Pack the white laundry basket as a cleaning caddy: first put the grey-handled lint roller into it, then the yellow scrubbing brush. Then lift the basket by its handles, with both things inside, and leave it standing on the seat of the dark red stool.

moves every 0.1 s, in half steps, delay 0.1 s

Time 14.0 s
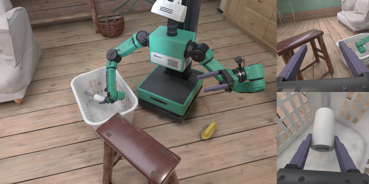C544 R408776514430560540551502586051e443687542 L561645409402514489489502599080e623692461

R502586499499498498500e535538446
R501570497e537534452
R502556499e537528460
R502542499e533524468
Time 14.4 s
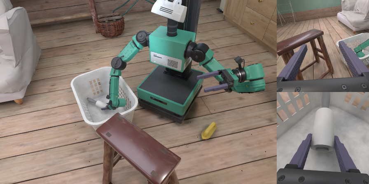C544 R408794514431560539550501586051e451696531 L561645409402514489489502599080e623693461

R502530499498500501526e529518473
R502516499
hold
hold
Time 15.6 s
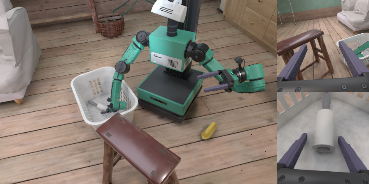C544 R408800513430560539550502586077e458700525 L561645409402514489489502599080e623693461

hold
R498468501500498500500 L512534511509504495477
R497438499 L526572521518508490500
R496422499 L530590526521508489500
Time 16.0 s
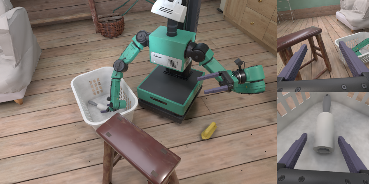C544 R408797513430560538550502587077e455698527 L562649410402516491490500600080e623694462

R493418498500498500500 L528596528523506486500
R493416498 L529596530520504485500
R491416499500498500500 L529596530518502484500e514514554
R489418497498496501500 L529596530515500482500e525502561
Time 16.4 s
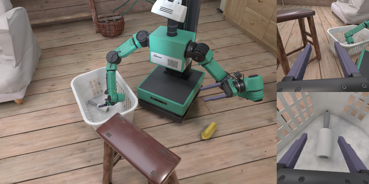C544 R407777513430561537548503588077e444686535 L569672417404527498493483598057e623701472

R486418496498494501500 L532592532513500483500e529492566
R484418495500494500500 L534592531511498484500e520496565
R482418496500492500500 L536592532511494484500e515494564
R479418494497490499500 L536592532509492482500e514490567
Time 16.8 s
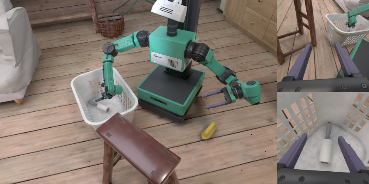C544 R404759512428562532543504590077e438674544 L577694424408538500489474596057e627701487

R477418493497490499500 L537590534507492483500e504494564
R476420491498490501500 L539588535505490484500
R473420490498488501500 L541586535505488484500
R470422491497486499500 L544586536503486484500
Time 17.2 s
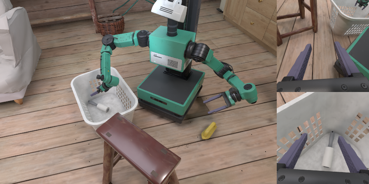C544 R399742510426563524535505593077e437666555 L585714431413549495478471593057e628700502

R467424490497486499500 L544586538501486485500
R467432490497486499500 L547582539501486483500
R469442489497486499500 L549580539501484483500e467504553
R481464494497492499500 L551580540499482484500
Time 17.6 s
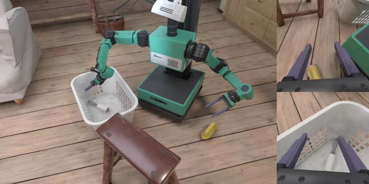C544 R392726507425565514525507597077e438661565 L595733440421559486464473589057e623700516

L552578542497480484500
L554574543496478482500
L557572544496478482500
L560570547496478480500
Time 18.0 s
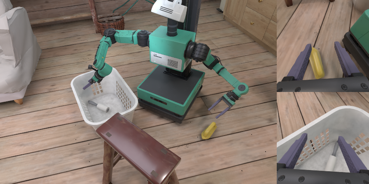C544 R390723507425565512523508597077e439660567 L607750449432567472447481583057e615700527

L560566547496476480500
L562558547494476481500
L556548542494478481500
L534528527498488488500
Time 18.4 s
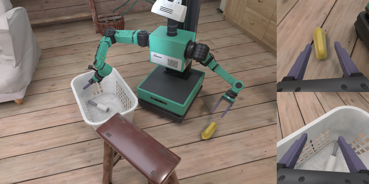C544 R390723507425565512523508597077e439660567 L620764460448574458432493573057e607698535

L511510509501496496500
hold
hold
hold
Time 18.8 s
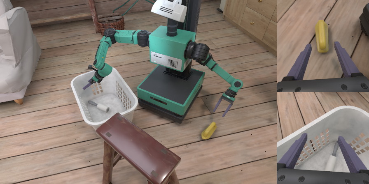C544 R390723507425565512523508597077e439660567 L623767462452576456429496570057e604698537

hold
L485532488494500496500e480520492
L472568473489500491500e466534482
L465578465491500492500e473534475
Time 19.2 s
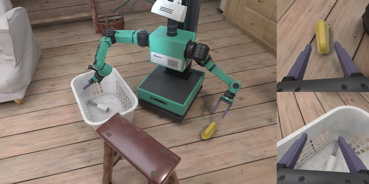C544 R390723507425565512523508597077e439660567 L621772460454576454429499570057e602700536

L463570464496500495500e482532470
L468558467
L474544473
L480532479
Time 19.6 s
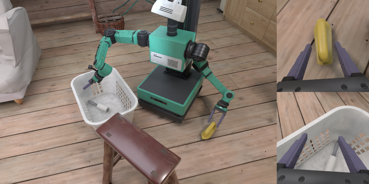C544 R390723507425565512523508597077e439660567 L614786453456575451429504570057e598707530

L486524484
L493514492
hold
hold
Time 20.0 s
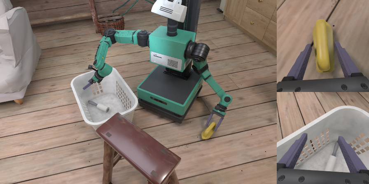C544 R390723507425565512523508597077e439660567 L611791450456576451429504570057e598709526

L500498500500500500460
L500500500500500500460
L500500500500500500460
L500500500500500500460
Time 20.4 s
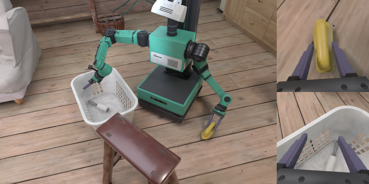C544 R390723507425565512523508597077e439660567 L611791450456576452429504570045e597709526

L500498500500500500490
L500498500500500500490
L500500500500500500490
hold
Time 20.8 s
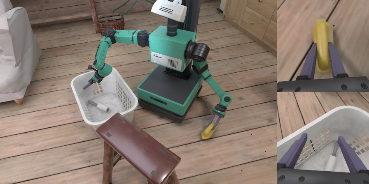C544 R390723507425565512523508597077e439660567 L611791450457576452429504570025e597709527

hold
hold
hold
hold
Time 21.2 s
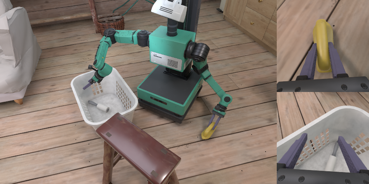C544 R390723507425565512523508597077e439660567 L611791450456576451429504570025e597709526

R515482489495496497484 L498470494
R530466475487494494500 L496440489500502500500
R539466466481492487500 L489418485500504500500
R547478457477490482500 L482406485499508503500e506480523
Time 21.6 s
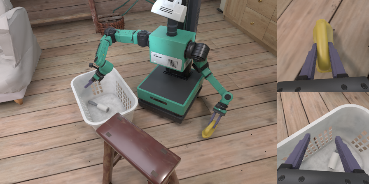C544 R394719503427569505520513597061e440659569 L610782448457576452429504571025e598707529

R549486452477490480500 L469404489499514503500e508482518
R551490449477490480500 L457408491499520503500e514482516
R551492449478490478500 L441416494499526503500
R552494449480490477500 L427424497499530503500
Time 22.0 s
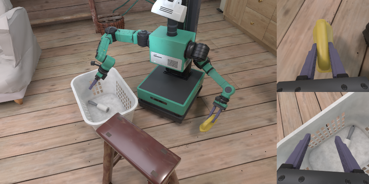C544 R406716492439578487516527595061e440658571 L602762446451576458438504579025e600703534

R557496449481490475500 L416438501501532502500
R558496447481490475500 L408450501501532502500
R560498446482490472500 L403460499499534503500e512512479
R564500445486492471500 L400468498499534503500
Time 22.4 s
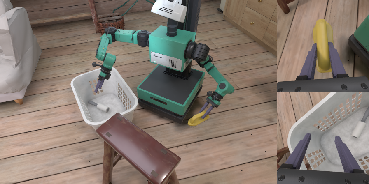C544 R419715481456585472515538591061e440658569 L583749446443577471458504591025e604701534

R568500444488492470500 L399474496501532502500
R570500443490492470500 L397478494501530502500
R573500442492494469500e490492459 L396480492499528503500e505536439
R578498442494494468500 L398484490498528501500e496540430
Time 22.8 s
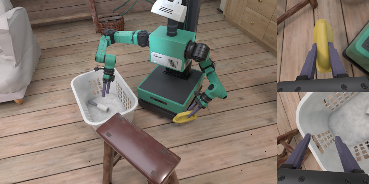C544 R434715468478590463520541589061e438658563 L560744445437576486481503598025e608706525

R578496444496494468500 L399486487498528501500e490540419
R576500445497494467500 L399488487499526503500e482536413
R575498447497494467500 L398488486501526502500e470534411
R575496452499496466500 L399488483501524502500e457528409
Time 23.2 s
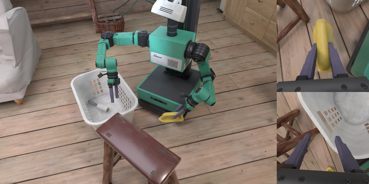C544 R451715456502592461526537589061e436657551 L538742442435576499502503600025e606714508

R570498458502496468500 L399490481499524503500e448520414
R566498463504496467500 L399492481499522503500e440514417
R561496469506496468500 L398492479498522501500e434506421
R555494475506496468500 L400492479498520501500e427498427
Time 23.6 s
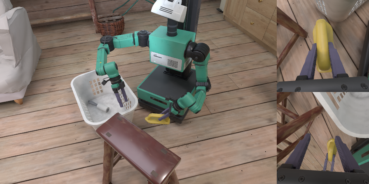C544 R465714447523590464531529591061e436659540 L518740439436576510518503598025e595719488

R550494479509496470500 L406492479499518503500e428490437
R543496484509496472500 L417494479499516503500e436486448
R525496492505498484500 L449494487499510503500
hold
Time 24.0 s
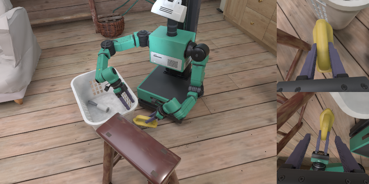C544 R476714442546584472533513593061e438663531 L496739434438576519533503594025e580717474

R503498501499500498500 L497496499
hold
hold
hold
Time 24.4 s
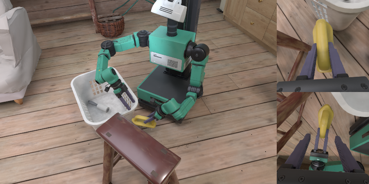C544 R477713442547583472533512593061e439663531 L495739433438576519533503594025e578717473

hold
R501498502
hold
R501498502
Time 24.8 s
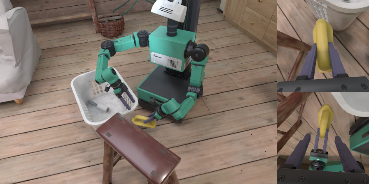C544 R477713442547583472533513593061e439663531 L495739433438576519533503594025e578717473

hold
hold
R515534493501500502500
R528568484501498504500
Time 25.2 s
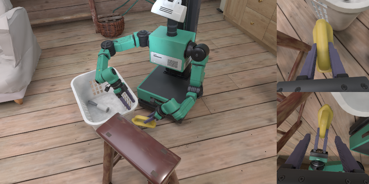C544 R477714442547584472534513593061e438663531 L495739433438576519533504594025e578717473

R537578479
R539574478501500502500
R534562480
R527548485
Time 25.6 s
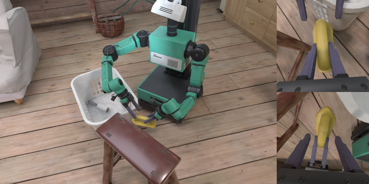C544 R485731438546585474532512594061e442669524 L495739433438576519533503594025e578717473

R521536489
R516526491
R509512495
hold
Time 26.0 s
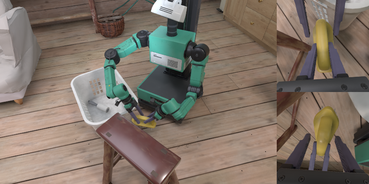C544 R489739435546585474532512594061e445674520 L495739433438576519533503594025e578717473

hold
R498498501500500500460
R500498500500500500460
R501498502500500500460
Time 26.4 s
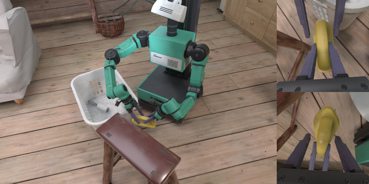C544 R489739435546585473532512594061e445674520 L495739433438576519533503594025e578717473

R501498502500500500460
R501498502500500500474
hold
hold
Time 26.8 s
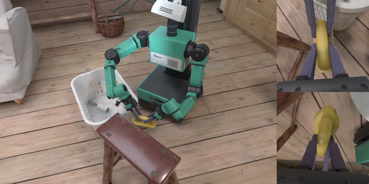C544 R489739435546585473533512594026e445674520 L495739433438576520534503594025e578717473

hold
L500498500500500500530
hold
hold
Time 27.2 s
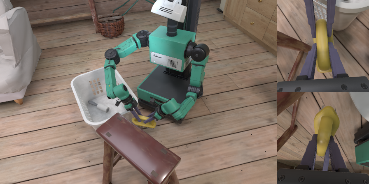C544 R489739435546585473533512594026e445674520 L495739433438576520534503594031e578717473

R500498500
hold
hold
L508490497
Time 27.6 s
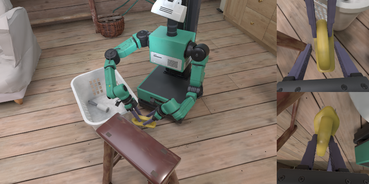C544 R489739435546585473532512594026e445674520 L495739433438576520534503594055e578717473

L521474493
L534456489
L546444487e527490474
R497482499 L534438493497496503500e528490476
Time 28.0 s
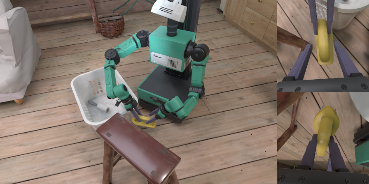C544 R489739435546585473532512594026e445674520 L501732431438576519534503594055e580716471

R493454498500502500500 L504440505491490505500
R481428500500506500500 L482448515487488506500
R467410503499508498500 L472458518485488507500
R455408511499510498500 L472464516485488507500
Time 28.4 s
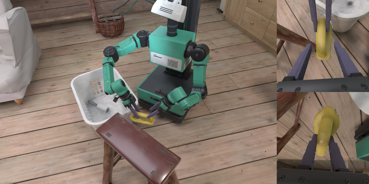C544 R486728435545585472535512593026e443670521 L501720433434575509526512596055e584715469

R445412518500514500500 L475470513489490506500
R434418524500518500500 L484482509492494503500
R426428531497524499500
R422444545497524499500 L501498502
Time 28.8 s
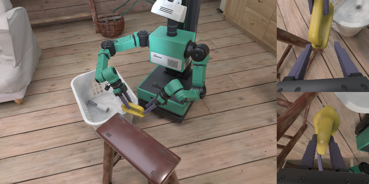C544 R473710439541585467545512588026e439662529 L496715435431573498519521596055e582716470

R422466558499522498500
R423488566501524497500
R425510572502524499500
R433532571500520500500
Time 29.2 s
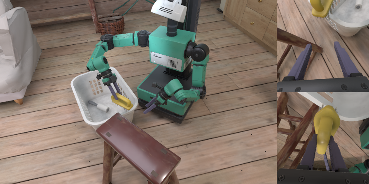C544 R456704452535584459561512578026e436660546 L496715435432573499520520596055e582716470

R441548570500518500500
R451562567502516499500
R458570563502514499500
R465578558501514502500
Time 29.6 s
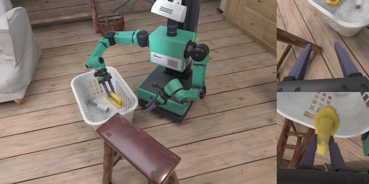C544 R443716467530584455571512569026e438661564 L496715435432573499520520596055e582716470

R472584554501512502500
R476588548500510500500
R478590541500508500500
R483594537500508500500
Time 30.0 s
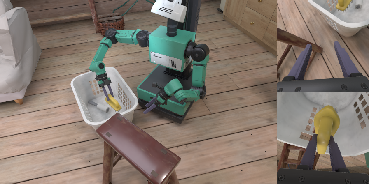C544 R436736479526584453577512562026e441662572 L496715435432573499520520596055e582716470

R488596534500506500500
R489596529501506502500
R491598522
R494600519498504501500
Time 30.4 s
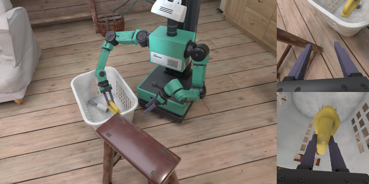C544 R433758486523584452580511559026e441666571 L496715435432573499520520596055e582716470

R496600514e497542465
R499594509e501544464
R497580505501502502500e507550470
R501566504
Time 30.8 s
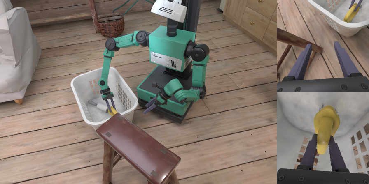C544 R432780489523584451581511558026e441676564 L496715435432573499520520596055e582716470

R500548500
R501530497498502501526
hold
R502504499501500502500
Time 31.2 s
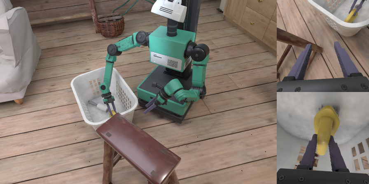C544 R432790489522584450582512557026e443684560 L496715435432573499520520596055e582716470

hold
hold
R500496500
hold
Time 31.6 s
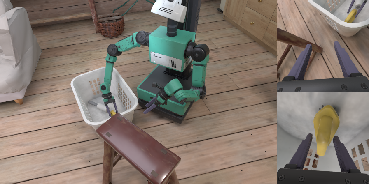C544 R432790489522584451581512557052e443685560 L496715435432573499520520596055e582716470

hold
hold
hold
hold
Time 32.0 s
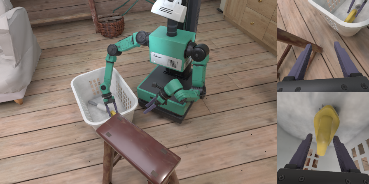C544 R432790489522584451581512557052e443685560 L496715435432573499520520596055e582716470

R499498498
hold
R500496500
hold
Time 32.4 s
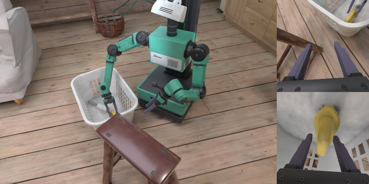C544 R432790489522584451581512557052e443685560 L496715435432573499520520596055e582716470

R500498500
R498492501500498500508 L497498503500500500504
R495460504497492503500 L481494519499494503500e485504513
R488426508491486505500 L461488536497488503500e476506523
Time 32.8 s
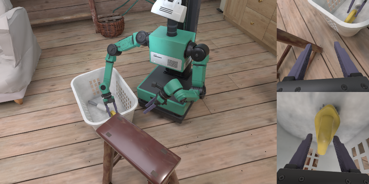C544 R432788489523584451580512558052e443684560 L495715435432573498519520596059e582716470

R484422514488478508500 L449492544497486503500e472506524
R480432515484472509500 L444498548497484503500e479504513
R478444516481472513500 L442500549497482503500e489498497
R479452518481472513500 L442500549497482505500e487492487
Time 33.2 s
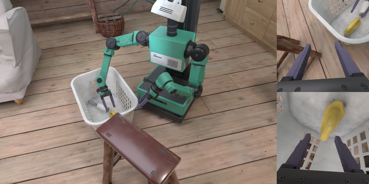C544 R427773492525581446568524569060e442675568 L484714446431572488507523597059e577717474

R479458520482472515500 L441504549499482504500e480492484
R477460520480472515500 L440506547499480504500e472488478
R478462522480474517500 L438504548500480506500e466470448
R479466524481476519500 L439506546504478505500e457444415
